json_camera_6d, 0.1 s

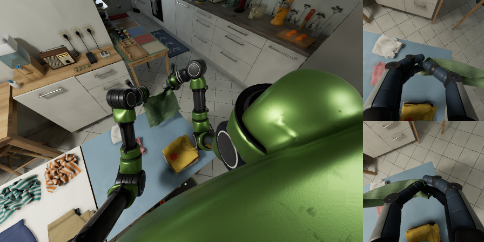R -66 -197 714, -30 4 95, 92 -26 30, 0, tips 0 -6 143, 12 7 145, -12 6 145. L -223 -113 661, -30 3 95, 76 -60 26, 0, tips 0 6 143, 12 -7 145, -12 -7 145. Base. Camera 1619, 0 -53 -85
{"right": {"position": [-0.066, -0.197, 0.714], "rotation": [-0.260, -0.965, -0.044, 0.918, -0.261, 0.299], "gripper": 0.000, "thumb": [0.000, -0.006, 0.143], "index": [0.012, 0.007, 0.145], "middle": [-0.012, 0.006, 0.145]}, "left": {"position": [-0.223, -0.113, 0.661], "rotation": [-0.583, -0.798, -0.153, 0.756, -0.602, 0.256], "gripper": 0.000, "thumb": [0.000, 0.006, 0.143], "index": [0.012, -0.007, 0.145], "middle": [-0.012, -0.007, 0.145]}, "base": [0.000, 0.000, 0.000]}

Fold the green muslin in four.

{"right": {"position": [-0.066, -0.192, 0.718], "rotation": [-0.264, -0.964, -0.032, 0.919, -0.262, 0.295], "gripper": 0.001, "thumb": [0.000, -0.001, 0.141], "index": [0.012, 0.002, 0.143], "middle": [-0.012, 0.001, 0.143]}, "left": {"position": [-0.222, -0.108, 0.666], "rotation": [-0.588, -0.797, -0.140, 0.756, -0.603, 0.257], "gripper": 0.000, "thumb": [0.000, 0.001, 0.141], "index": [0.012, -0.003, 0.143], "middle": [-0.012, -0.002, 0.143]}, "base": [0.000, 0.000, 0.000]}
